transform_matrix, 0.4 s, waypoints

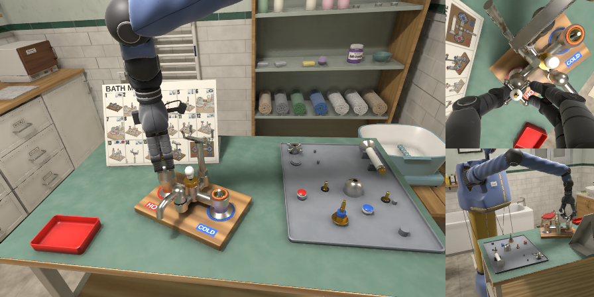R 844 84 149, 0 0 -100, -99 14 0, 35, tips 0 -29 176, 15 29 178, -15 28 178. Base. Camera 227 146 552, 78 -31 -54, -40 -91 -6
matrix: -0.140 -0.990 0.003 0.844 -0.990 0.140 0.003 0.084 -0.003 -0.002 -1.000 0.149; gripper: 0.035; thumb: 0.000 -0.029 0.176; index: 0.015 0.029 0.178; middle: -0.015 0.028 0.178
base: 0.000 0.000 0.000

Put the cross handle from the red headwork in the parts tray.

matrix: -0.140 -0.990 0.005 0.843 -0.990 0.140 0.000 0.084 -0.001 -0.005 -1.000 0.158; gripper: 0.020; thumb: 0.000 -0.020 0.174; index: 0.015 0.021 0.176; middle: -0.015 0.021 0.176
base: 0.000 0.000 0.001
